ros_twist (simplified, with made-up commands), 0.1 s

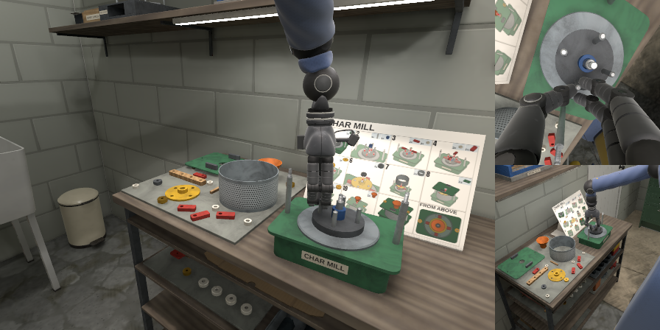R 863 -422 130, -3 -11 -99, -77 -63 10, 0, tips 0 -12 176, 15 11 178, -15 4 175. Base. Camera 351 -758 433, 61 71 -35, 76 -65 1

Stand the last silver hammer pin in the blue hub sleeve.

twist: {linear: {x: 0.000, y: 0.000, z: 0.000}, angular: {x: 0.00, y: 0.00, z: 0.00}}
gripper: {position: 0.000}
thumb: {thumb_x: 0.000, thumb_y: -0.021, thumb_z: 0.005}
index: {index_x: 0.000, index_y: 0.027, index_z: 0.007}
middle: {middle_x: 0.000, middle_y: 0.027, middle_z: 0.003}
cmd_vel: {linear: {x: 0.000, y: 0.000}, angular: {z: 0.00}}
